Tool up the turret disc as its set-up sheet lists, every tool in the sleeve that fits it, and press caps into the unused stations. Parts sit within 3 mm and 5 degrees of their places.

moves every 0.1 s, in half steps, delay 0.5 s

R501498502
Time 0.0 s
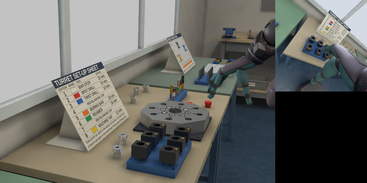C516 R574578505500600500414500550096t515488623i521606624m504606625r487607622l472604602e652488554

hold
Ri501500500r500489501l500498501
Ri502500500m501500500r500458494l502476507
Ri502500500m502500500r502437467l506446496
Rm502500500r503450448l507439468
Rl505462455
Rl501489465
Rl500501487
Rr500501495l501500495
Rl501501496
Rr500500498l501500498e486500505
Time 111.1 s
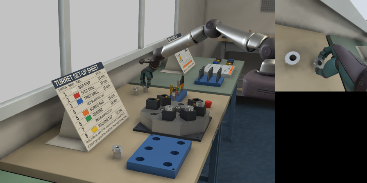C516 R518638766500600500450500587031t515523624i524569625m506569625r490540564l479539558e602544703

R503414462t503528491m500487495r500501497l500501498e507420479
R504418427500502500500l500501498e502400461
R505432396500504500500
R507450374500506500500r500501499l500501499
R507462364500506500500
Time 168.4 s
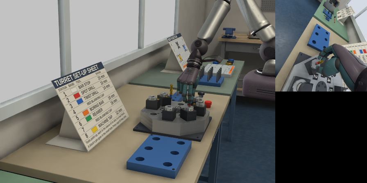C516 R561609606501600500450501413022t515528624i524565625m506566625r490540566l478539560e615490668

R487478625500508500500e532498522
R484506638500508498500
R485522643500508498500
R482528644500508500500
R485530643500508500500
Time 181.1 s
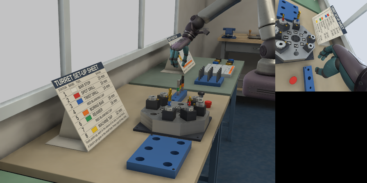C516 R558589686500600500416500446032t515523624i524570626m507570626r490540566l479540559e644484677

R533512640502516499500
R533514638500514500500
R533528632500514500500
R530546619500512500500
R522568592502510500500
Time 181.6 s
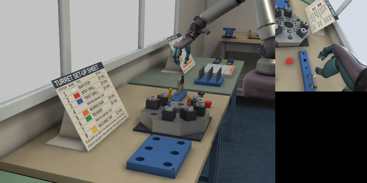C516 R564591715500600499411499454032t515523624i524570626m507570626r490540566l479540559e646490687

R517584564
R510582533502504500500
R505568514
R501542502
hold
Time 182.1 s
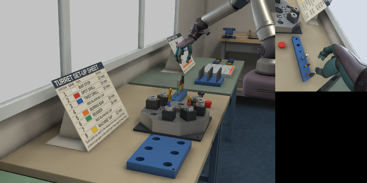C516 R570595742500600499407500463032t515523624i524570626m507570626r490540566l479540559e646500699

hold
hold
hold
hold
hold
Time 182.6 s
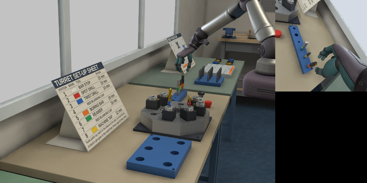C516 R572610751500600500406500466032t515523624i524570626m507570626r490540566l479540559e645510707

R499498496
hold
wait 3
R501514496
R499530496
R499552496
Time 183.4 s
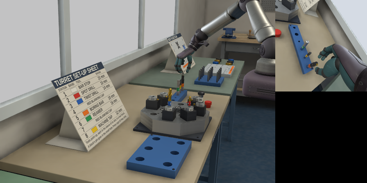C516 R572611751500600500406500466032t515523624i524570626m507570626r490540566l479540559e645511707

R499562498
R500558498
R500546498t500506500i500493500m500493500
R500528498
R501516496t500505500i500493499m500493499
Rt500505500i500493499m500493499
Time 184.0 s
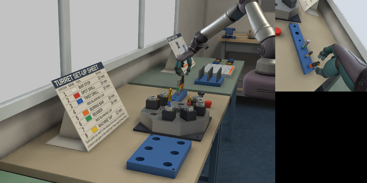C516 R572616750500600500406500466032t515523624i524570626m507570626r490540566l479540559e644513709

R502502499t500504500i500494500m500494500
R502502499t500505500m500495500
Rt500500499i500495500m500500499
Rt500504499i500498499m500497499
Rt501509497i499497498m499495498r500500499l500500499
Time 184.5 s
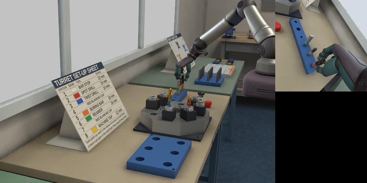C516 R572624750500600500406500466018t515529625i524563625m507563626r490540566l479540559e644518712

R500500498t501513497i499496498m499494498r500500497l500500497
Rt501510497i499496499
Rr500500497
Rr500500497l501501498
R500488498t501510497i499495498l501501498
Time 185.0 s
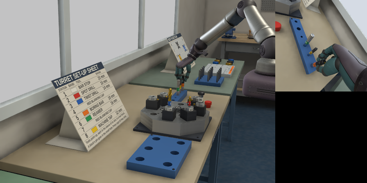C516 R572624750500600500406500466012t515531624i524557626m507559625r490540566l479540559e644518712

R502470499r500500497l500501498
R502442499l500500498
R500412498t500512497i499495498m500494497r500501497l500500498
R501390496t501513496i499494498m500493497l500501498
R499378498l500501498
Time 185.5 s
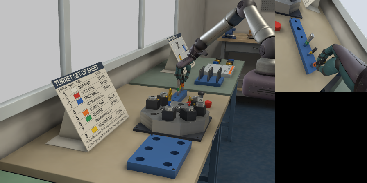C516 R572625750500600500406500466010t515533624i524558625m506558625r490540561l479540555e644519712

R497376489r499501499
R491376477
R481388452498498500500
R468404424500496500500r500501499e489436435
R456432396500494500500
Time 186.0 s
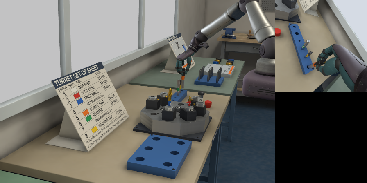C516 R572611750500600500406500466010t515533624i524557625m506558625r490541557l479541552e645512708

R447458375500494500500
R443480366500494500500
R440490361498494500500
R440494361500494500500
R441496359500494500500
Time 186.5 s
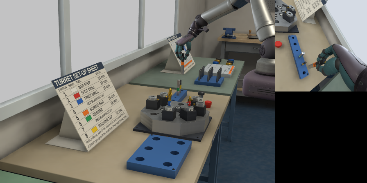C516 R568589743500600500406500465010t515533624i524557625m506558625r490542556l478542551e646499698

R442496360500494500500
R442496360500494500500
R442494362500494500500
R440494361500494500500
R440494361500494502500
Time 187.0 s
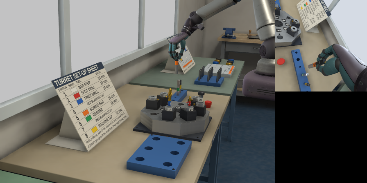C516 R556585716500600500408500461010t515533624i524557625m506558625r490542556l478542551e642490686

R440496361500494502500
R442496362500492502500
R442496362
R442494362500494500500
R442494362500494500500
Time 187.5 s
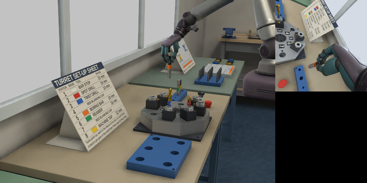C516 R544585688501600500410501457010t515533624i524557625m506558626r490542556l478542551e637485677

R444502368500494500500
R450516380500494502500
R463532408
R477544443
R492540473t500512497r500501500
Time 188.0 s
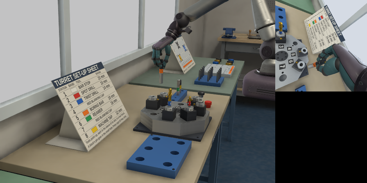C516 R532585661500600500412500453010t515533624i524557625m506558626r490542556l478542551e629484669

R500526492
hold
hold
hold
hold
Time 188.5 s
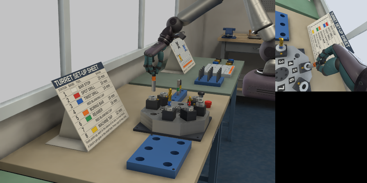C516 R523590641500600500413500451010t515533624i524557625m506558626r490542556l478542551e618486663

hold
hold
R503498503
hold
hold
R503496503
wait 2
R502500500
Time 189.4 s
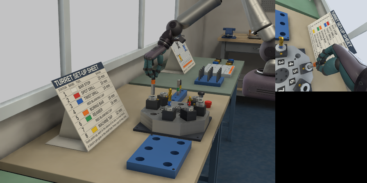C516 R523593640500600500413500451010t515533624i524557625m506558626r490543556l478542551e616488664

R502504500
R502508500
R502510500
R502514500
R502518500
R504524499
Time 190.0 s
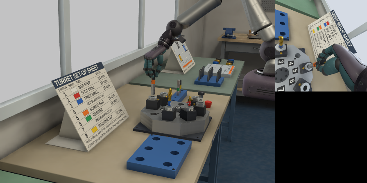C516 R523593641500600500413500451010t515533624i524557625m506558626r490543556l478542551e616488664

R504528499
R504530499
R502530499
R504532499
R504532499
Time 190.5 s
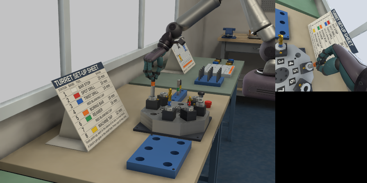C516 R522595641500600500413500451010t515533624i524557625m506558626r490543556l478542551e614489665

R504528501
R504522501
hold
hold
hold
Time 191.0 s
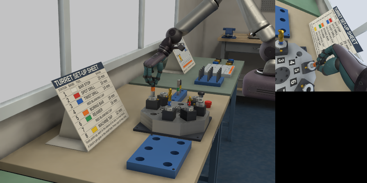C516 R523602640500600500413500451010t515533624i524557625m506558626r490543556l478542551e611492668

R502498500
hold
hold
Rt501506498i499497499m500496498
Rt500501500i500501500m500499500
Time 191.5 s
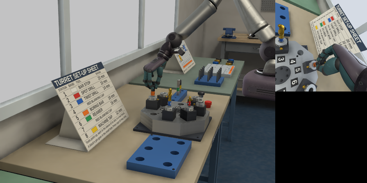C516 R523606640500600500413500451010t515533624i524557625m506558626r490543556l478542551e609494670

R504494501t500498500i500502500m500502500
R504492501t500496500i500504500m500504500
R504476501t500491500i501511500m500511500r500499502l500499501
R504456501i500510500m500510500r500498504l500499504
R503428503t500496500m500506500r500499503l500499503
R504406507i499502500r500499507l501499505e545456462
R513394524r500499505
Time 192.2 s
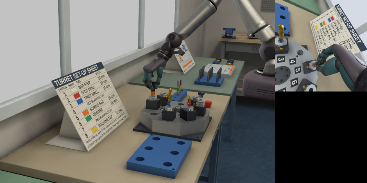C516 R523606640500600500413500451013t515531625i524559625m506560626r490543556l478542551e609495670

R524396545r500499505l501499504
R540424578l500500502
R552460606l500500502
R560496624l500500501
R562518631
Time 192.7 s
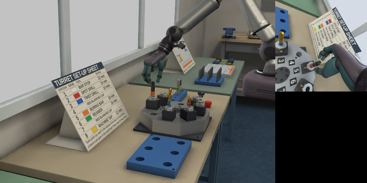C516 R523597641500600500413500451031t515523625i524569625m506570626r490541561l478540555e614490666

R564528632
R566532632
R566534632
R564534632
R564534632
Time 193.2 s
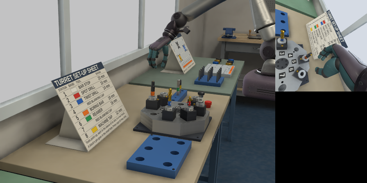C516 R530584656500600500413500451031t515524625i524569625m506570626r490540566l479539559e626484667

R564532632
R564532632
R564534632e521536555
R564534632
R562536629
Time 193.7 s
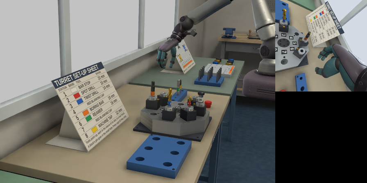C516 R542590682500600500413500451031t515524625i524569625m506570626r490540566l479539560e634487679

R556548613
R547562592
R531566557
R515560529
R506540510
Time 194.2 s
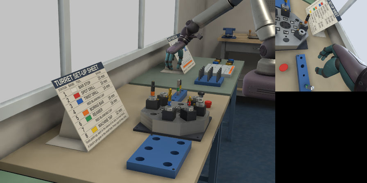C516 R555597709500600500413500451031t515524625i524569625m506570626r490540566l479539560e639494690

hold
hold
hold
hold
hold
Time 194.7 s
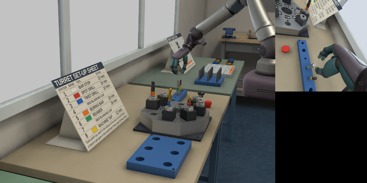C516 R563608726500600499413499451031t515524625i524569625m506570626r490540566l479539560e642504701

hold
R499498496
hold
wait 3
R501512496
R501528496
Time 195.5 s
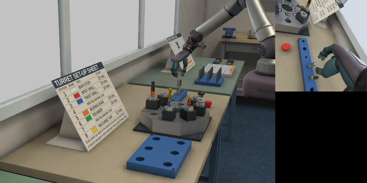C516 R563611726500600500413500451031t515524625i524569625m506570626r490540566l479539560e641505702

R501546496
R502554499
R502550499
R502540499t500506499i500496500m500494499
R500524498
R500512498t500505500i500495500m500494500
R500504498t500503500i500495500m500495500
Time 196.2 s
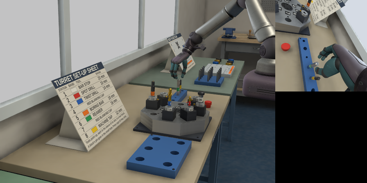C516 R563615726500600500413500451031t515524625i524569625m506570626r490540566l479539560e641507703

R500502498t500503500i500495500m500495500
R502502499t500504500i500495500m500495500
R502502499i500495500m500495500
Rt500504500i500495500m500495500
Rt500499500i500495500m500499500
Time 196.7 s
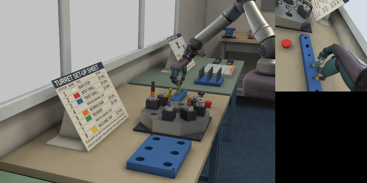C516 R563622726500600500413500451021t515529624i524565625m506564625r490540566l479539560e640512707

R500500498t500502499i500499499m500499499
Rt500507498i499498499m500497498r500500499l500500499
Rt501512497i499497499m500495498r500500497l500500497
Rt501509498i499497499m500496499l501500497
R500490498t501507498r500500497
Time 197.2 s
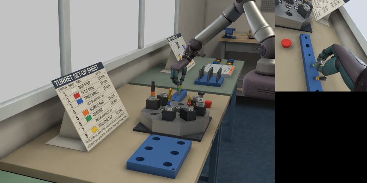C516 R563623726500600500413500451010t515532625i524558626m506557626r490540566l479539560e640512707

R502472499i499496498m499495498r500500497l501501498
R500446498l500500498
R500418494t500508498r500500497l500500498
R493402478m500496498r500500497l500500498
R485400453l500501498
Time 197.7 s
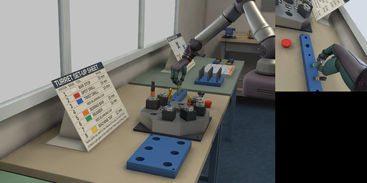C516 R563623726500600500413500451009t515534624i524557626m507557626r490540564l479539557e640512707

R474412423t500510497i499496499m500495498r500501498l500501498
R464432396t501511497i499495499l500501498
R458450378r500501498
R454460371i499495498m500494497r499501499l500501499
R455464369t500510497r499501499e474456438
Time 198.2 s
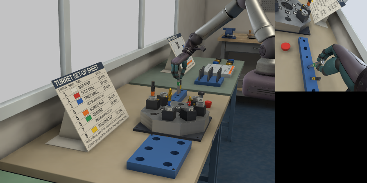C516 R562613725500600500413500451008t515533624i524557625m506557625r490540559l479540554e641506703

R455464369e473460435
R455464367
R455464367r500502499
R455464367
R455464369
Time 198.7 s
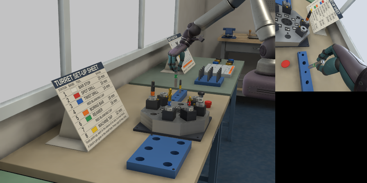C516 R555599706500600500413500451008t515534624i524557625m506557626r490541557l478541551e640494691

R457468374
R461472383
R470486406
R479506435
R490520465
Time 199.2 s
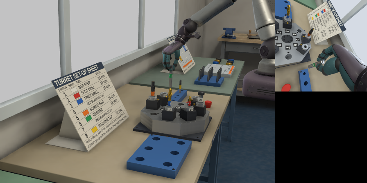C516 R546592680500600500413500451008t515534624i524557625m507557625r490543556l478542551e635486678

hold
hold
hold
hold
hold
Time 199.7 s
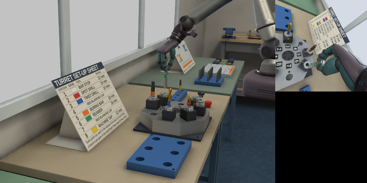C516 R538588658500600500413500451008t515534624i524557625m507557625r490543556l478542551e630483668

hold
hold
R503498503
hold
hold
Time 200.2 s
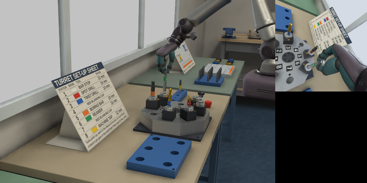C516 R537591656500600500413500451008t515534624i524557625m507557625r490543556l478542551e629484669

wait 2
R502500500
R500500498
R500502498
R500502498
R502506499
R502510499
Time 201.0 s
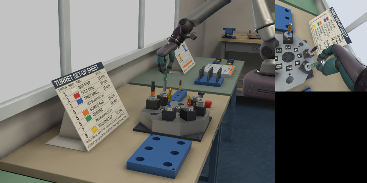C516 R537591656500600500413500451008t515534624i524557625m507557625r490543556l478542551e629484669

R502514499
R502518500
R504524501
R506528500
R506532500
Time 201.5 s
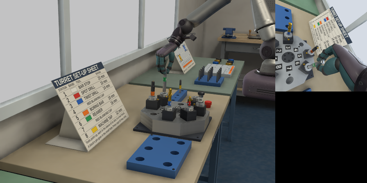C516 R537592656500600500413500451008t515534624i524557625m507557625r490543556l478542551e628485670

R506532500
R504532501
R504532501
R502528500
R502522499
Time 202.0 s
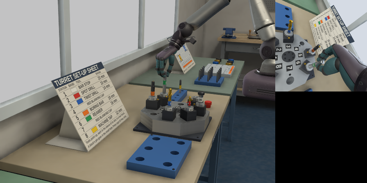C516 R537596656500600500413500451008t515534624i524557625m507557625r490543556l478542551e626486672

R502512499
hold
Rt499510497i499496499
R504500501
hold
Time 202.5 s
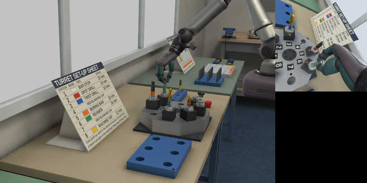C516 R537603656500600500413500451008t515534624i524557625m507557625r490543556l478542551e623490676

hold
Rt500505498i500498499m500497498
R502496500t501500500i500500499m500499500
Rt500498500i500502500m500502500
R502492500t500496500i500504500m500504500
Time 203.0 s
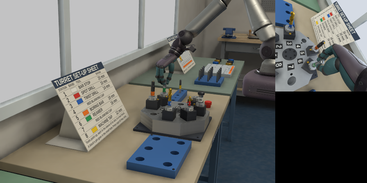C516 R537605656500600500413500451008t515534624i524557625m507557625r490543556l478542551e622491677

R504478499t500491500i500510500m500511499r500499502l500499501
R504456501t500498500i500503500m500504500l500500503
R504428507t500497500i500505500m500505500r500498506l500499503
R510410519r500499504
R521414549l501498504
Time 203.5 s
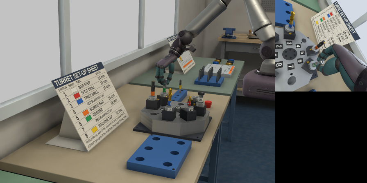C516 R537605656500600500413500451011t515533624i524558625m507558626r490543556l478542551e622491678

R533434581r500500502
R542470612l501499503
R546500627r500500502e530510536
R551522634r500500502l500500502
R551530634t500499500i500501500m500501500r500500502
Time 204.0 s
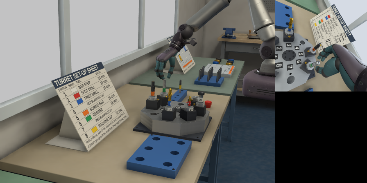C516 R538596657500600500413500451025t515527624i524566625m507567625r490541561l478541554e627486673

R553532635
R553532635t500500501i500500501m499500500r500499501
R553532635t500501500i500499500m500499500r500499501
R551532634t500501500m500499500
R551534634
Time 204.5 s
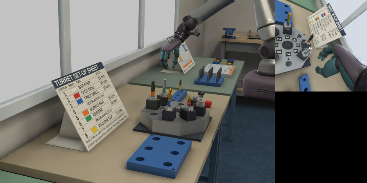C516 R545589677500600500413500451026t515526624i524567625m507567625r490541564l479539558e636485675

R551534634
R551534634
R551536632
R544548614
R537562592
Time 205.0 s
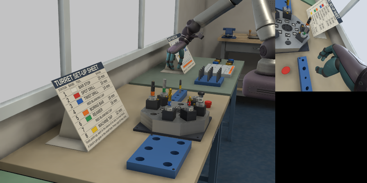C516 R555596704500600500413499451026t515526624i524567625m506567625r490540566l478539559e640492688

R523566555
R514560528
R506540510
hold
hold
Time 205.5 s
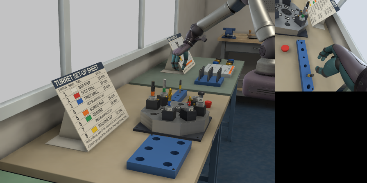C516 R565603731500600500413500451026t515526624i524567625m506567625r490540566l478539559e643503701

hold
hold
hold
hold
R501498496
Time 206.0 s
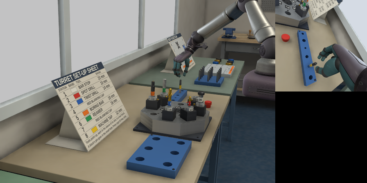C516 R568614739500600500413500451026t515526624i524567625m506567625r490540566l478539559e643511707

hold
R499498496
hold
R501498496
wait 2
R500510498
R500524498
R500540498
R500548498
